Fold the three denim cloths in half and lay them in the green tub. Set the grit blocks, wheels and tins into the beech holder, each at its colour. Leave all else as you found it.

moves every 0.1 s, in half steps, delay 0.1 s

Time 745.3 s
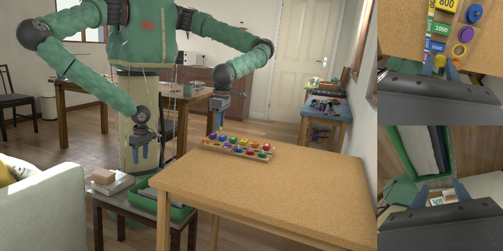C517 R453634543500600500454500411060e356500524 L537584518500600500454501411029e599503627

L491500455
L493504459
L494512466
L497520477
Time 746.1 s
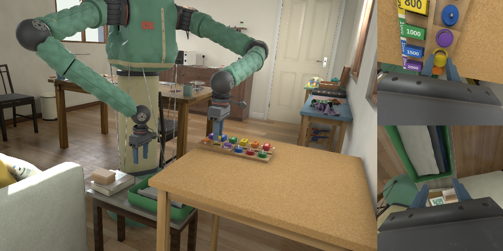C517 R453634543500600500454500411060e356500524 L534590505500600500454500411029e589506617

L500506503
L500502503
hold
hold
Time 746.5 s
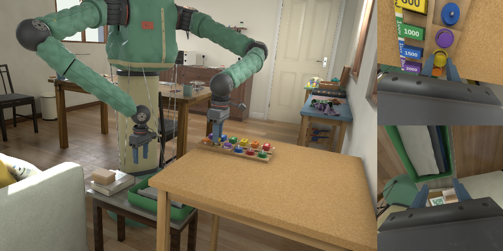C517 R453634543500600500454500411060e356500524 L534592505500600500454500411029e588507617

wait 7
L501498501
L501502501
L500504503
L500504503
L500504503
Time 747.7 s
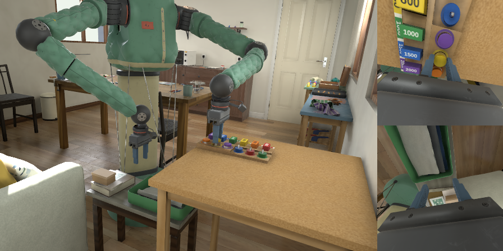C517 R453634543500600500454500411060e356500524 L535593505500600500454500411029e588508617

L500504503
L500504503
L500502503
L500500503
